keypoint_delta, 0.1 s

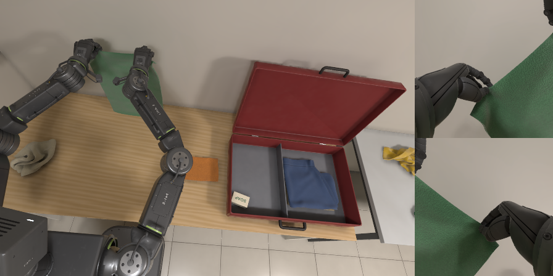R -180 658 681, 4 68 73, 3 -73 68, 0, tips 14 41 100, 13 53 105, 3 51 105, -10 45 102, -23 47 92. L -361 658 694, 7 68 73, -6 73 -68, 0, tips 14 -42 101, 25 -46 105, 2 -48 106, -11 -41 102, -23 -43 92. Base. Camera 1965, 11 89 45, 99 -12 0

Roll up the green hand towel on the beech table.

R500500500500499499500499499t503517490i503480492m501491496r500500500l500500500 L500500500500499499500499499t503480488i492514493m502511495r500500500l500500500 B500500500
